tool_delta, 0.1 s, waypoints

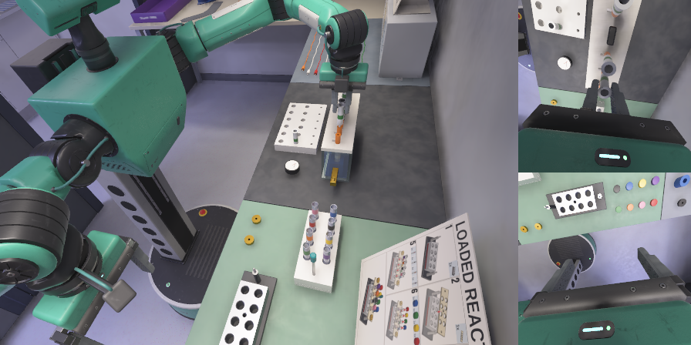R -268 427 149, 0 100 0, -28 0 -96, 110. L 149 507 666, 0 100 0, 96 0 -29, 21. Base. Camera 748, -11 74 67, 99 15 0

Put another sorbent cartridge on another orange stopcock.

R500500500500500500500 L500500508500500499479 B500500500
